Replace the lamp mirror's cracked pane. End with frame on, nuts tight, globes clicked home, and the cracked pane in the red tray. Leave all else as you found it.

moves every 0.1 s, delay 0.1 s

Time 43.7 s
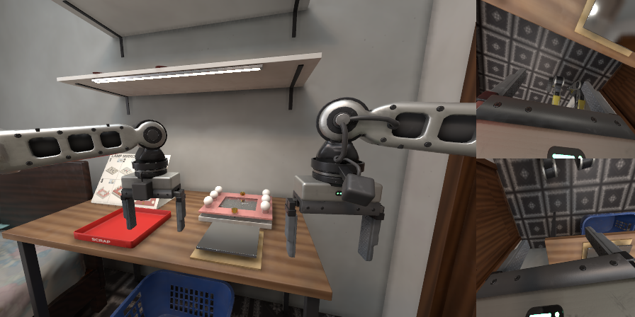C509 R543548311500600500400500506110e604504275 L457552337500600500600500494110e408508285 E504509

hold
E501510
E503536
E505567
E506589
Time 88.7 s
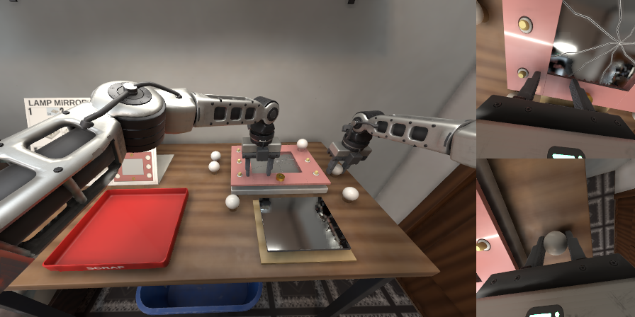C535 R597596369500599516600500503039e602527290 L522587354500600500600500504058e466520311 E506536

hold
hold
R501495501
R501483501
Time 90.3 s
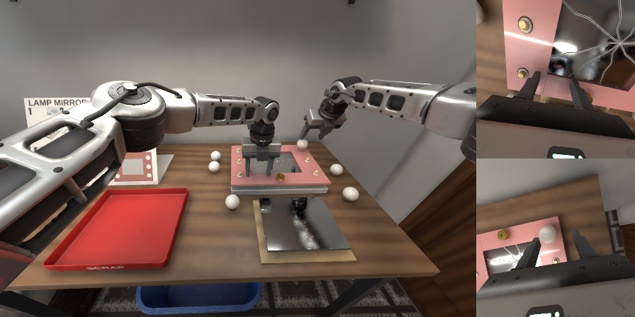C535 R574571392498588548600500503062e590519296 L522587354500600500600500504058e466520311 E506536

R496538507
R500540503501500500500
R500529501
R500510501e499500500
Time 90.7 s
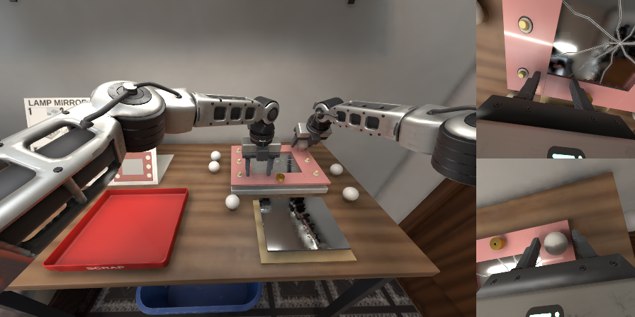C535 R570585396498585553600500503062e587526298 L522587354500600500600500504058e466520310 E506536

R501501500
R501495500
R501492501
hold
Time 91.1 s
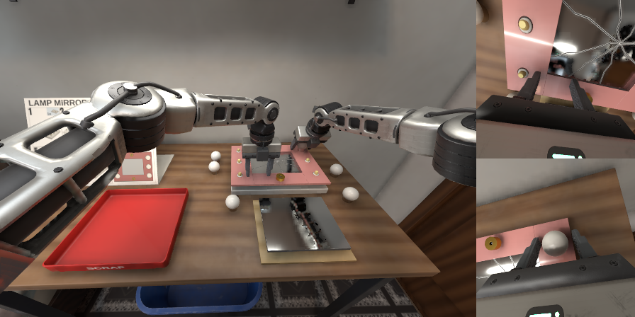C535 R570585396498585553600500503062e587525297 L522587354500600500600500504058e466520310 E506536

R500500501
hold
hold
R500502502500500500467
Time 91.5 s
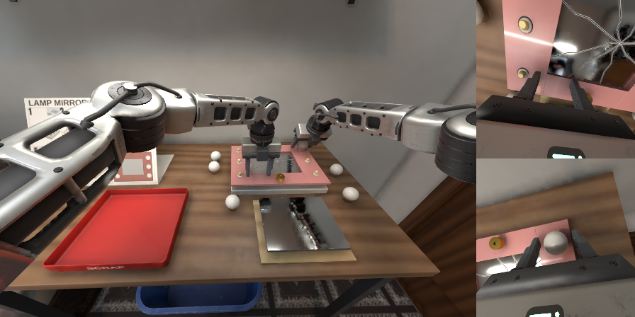C535 R570583396498585553600500503062e588524297 L522587354500600500600500504058e466520311 E506536

hold
hold
R500502501
R500499501
R500494501
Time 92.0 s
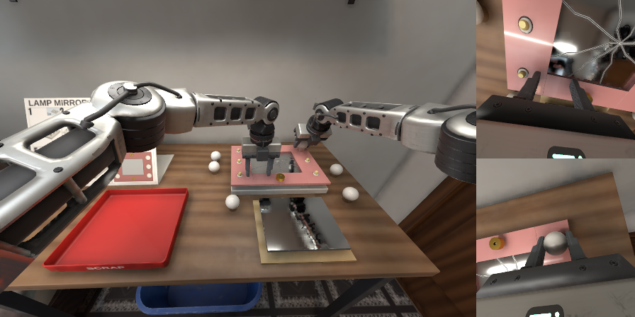C535 R570583396498584554600500503040e587524297 L522587354500600500600500504058e466520310 E506536

R500486501
R500480501
R507486499 L500513500
R518494496 L500511500
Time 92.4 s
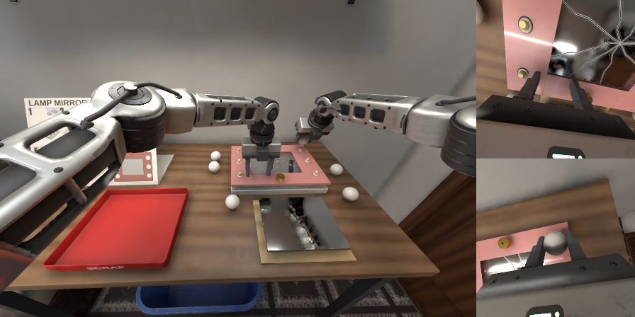C535 R570577396498584554600500503039e588522297 L522587354500600500600500504058e466520311 E506535

R532499492 L500507500
R542501489 L500503500
R546503488 L500497500
R543508488 L500490500
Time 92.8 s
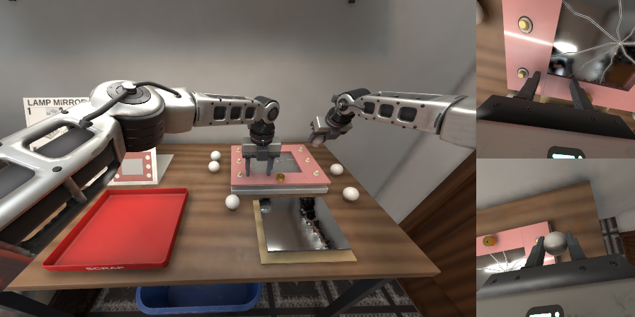C536 R585576391498584553600500503039e597520292 L522587354500600500600500504058e466520310 E506536

R532518490 L499484501
R518529494 L499484501
R507537498 L500486501
R503537500 L500488500
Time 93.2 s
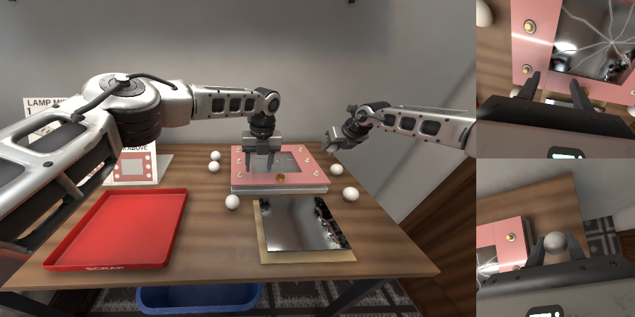C536 R596585388498585553600500504039e604524288 L522581354500600500600500504058e465518310 E506535

R501530500 L500491499
R500520500 L500494500
R499510500 L500497500
R499504500 L500499500
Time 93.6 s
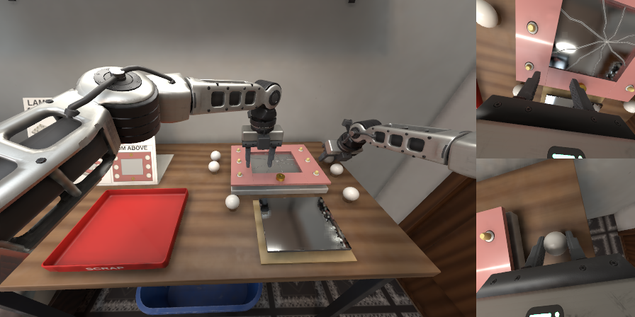C536 R597596388498585553600500503039e604531289 L522577354500600500600500504058e465516309 E506536

hold
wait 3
L500500499
hold
hold
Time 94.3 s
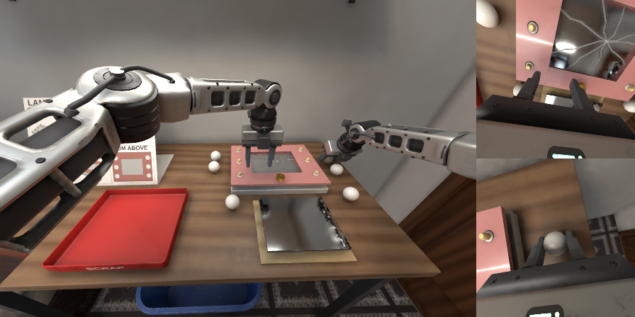C536 R597596388498584554600500503039e604531289 L522577353500600500600500504058e465516309 E506536

hold
R500502500499500500519 L500500500500500500484
hold
hold
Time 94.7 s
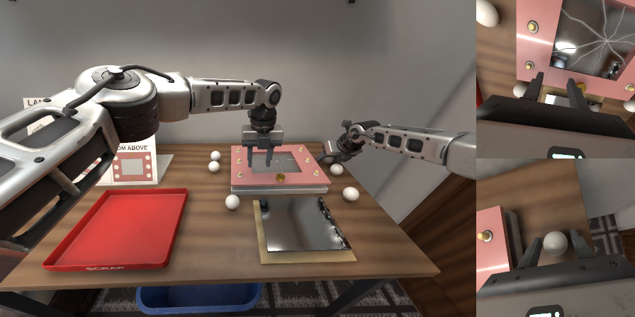C536 R597596388498585553600500503058e603531289 L522577353500600500600500504042e465516309 E506535

R499500500
R499492500 L496500498
R500479500 L488499495
R498465499 L478497491e473488501
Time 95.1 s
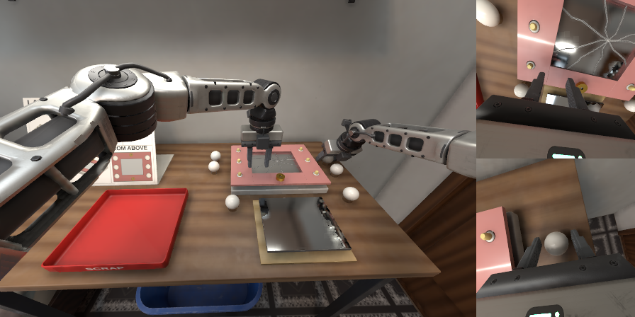C536 R596594388498585553600500503058e603531289 L520577353500600500600500504042e464515309 E506536

R494457496499499500500 L469496487e463484499
R484463489495497499500 L463495485e458485497
R470479479491496497500e497475498 L461495485e457488495
R459493472488494496500e493478500 L461495485e458490493
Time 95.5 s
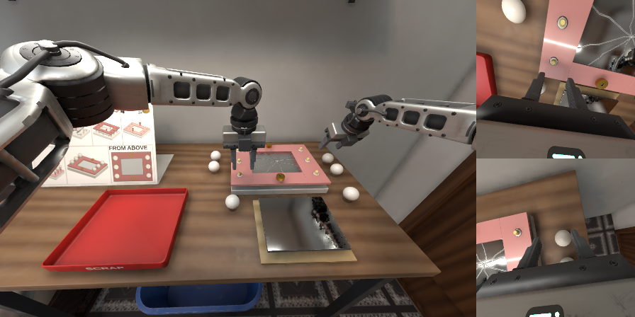C536 R592578385498587549600499506058e605522287 L507575347500600501600500504042e449509309 E506536

R455499469487493497500e491483502 L461495484e460492491
R453502468487493497500 L462495484e461493488
R452502468487493497500 L462495484e462494486
R452501467486493497500 L461495484e463496485
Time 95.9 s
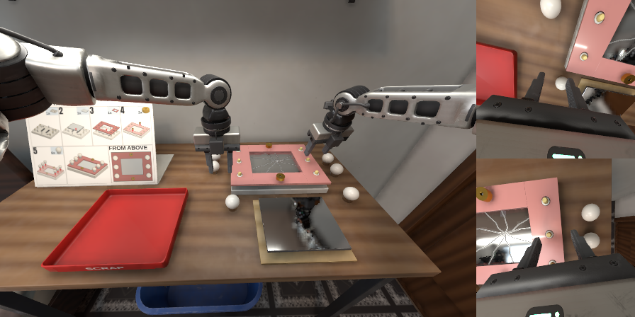C536 R572578371499595532599495516058e601513288 L491573340500600501600499504042e431505305 E506536

R452501467486493498500 L461495484e463498483
R453501468486493499500 L462495484e465499481
R453501468486492499500 L463495485e467501480
R458500471488493499500 L468496487e472502482
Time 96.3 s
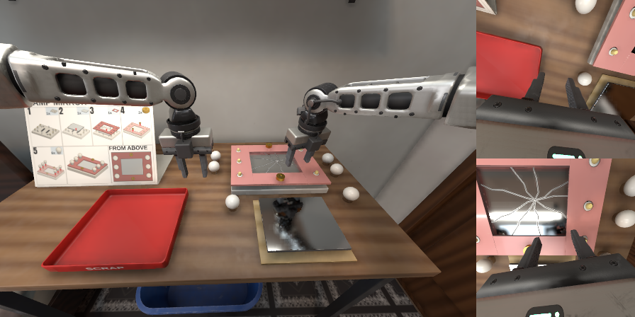C536 R552578357500599512596497527058e593510291 L474570333500600501600500504042e415504297 E506536

R466500477491495499500 L476498490e480502486
R478501485494497500500 L486498494
R490501493 L494499498
hold
